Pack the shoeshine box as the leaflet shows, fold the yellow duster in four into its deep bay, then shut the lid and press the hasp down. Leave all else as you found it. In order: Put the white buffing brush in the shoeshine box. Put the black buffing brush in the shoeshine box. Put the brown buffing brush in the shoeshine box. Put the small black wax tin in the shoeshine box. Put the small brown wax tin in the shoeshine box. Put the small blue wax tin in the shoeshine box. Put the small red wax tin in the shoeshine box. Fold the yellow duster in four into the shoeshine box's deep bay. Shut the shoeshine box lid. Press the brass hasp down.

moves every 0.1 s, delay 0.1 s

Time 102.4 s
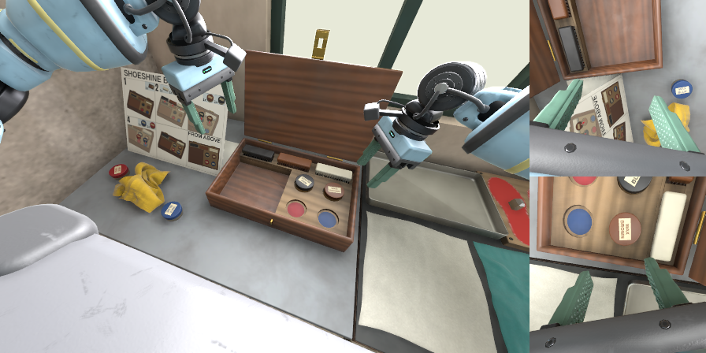C550 R561588328476597500497500600061e611543260 L474563343506600507432509427078e401528315 E520550

R528466490 L466533483499502501500
R521473493 L465532482498503502500
R514482495 L464532482498503502500
R507491497 L465532482498502502500
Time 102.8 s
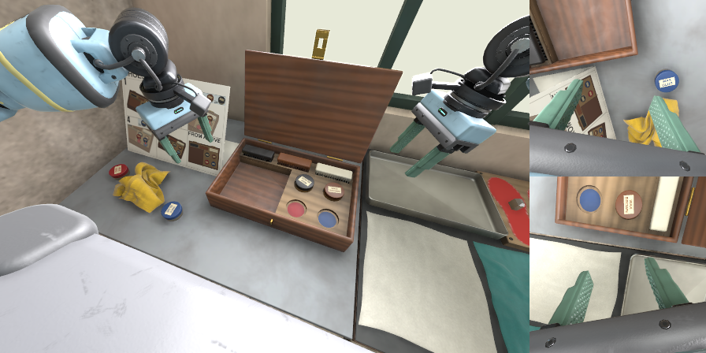C550 R574572323476597500497500600061e617537254 L457579334504600504429506430078e386535306 E520550

L465532482498502502500
L466533482498502502500
L467534483499502502500
L472536486499503502500
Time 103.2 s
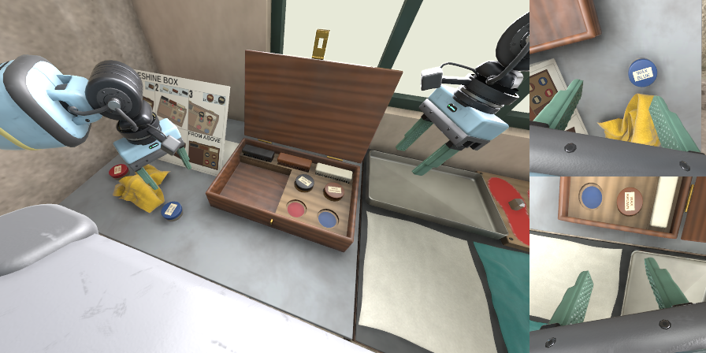C550 R575571322476597499497500600061e618536253 L442593326502600501427502432078e373540294 E520550

L479537489
L488530494499501501500
L496521498
L500511500
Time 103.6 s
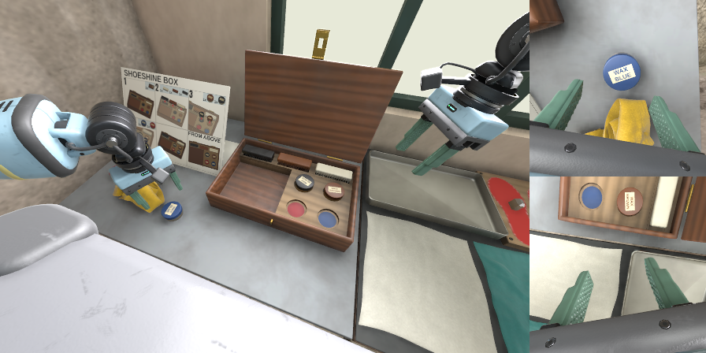C550 R575571323476597499497500600061e618536254 L435606322500600500425500434078e367543285 E520550

L500503500
hold
hold
L502507498
L503515496
